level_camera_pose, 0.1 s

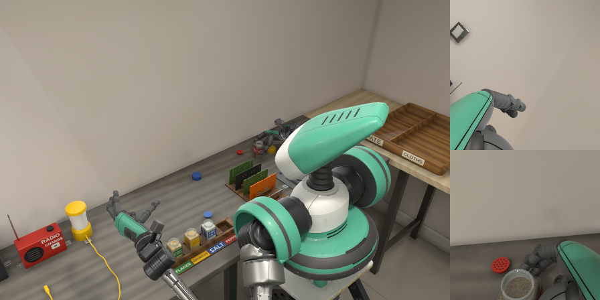R 161 1075 1620, -62 74 -24, -35 1 94, 60, tips 15 9 124, 24 84 125, 6 84 125, -10 40 66, -22 39 59. L -255 738 852, 5 -2 100, 98 18 -4, 96, tips 15 12 123, 23 -106 124, 6 -106 125, -10 -40 66, -21 -39 60. Base. Camera 1130, 0 56 83, 100 0 0
R540769655438574476465501594060t500500500i500500500m500500500r500500500l500500500 L436685463505498600598518496096t500500500i500500500m500500500r500500500l500500500 B500500500

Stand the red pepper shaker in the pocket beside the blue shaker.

R540769655438574476465501594059t500502500i500499500m500499500r500500499 Li499500500
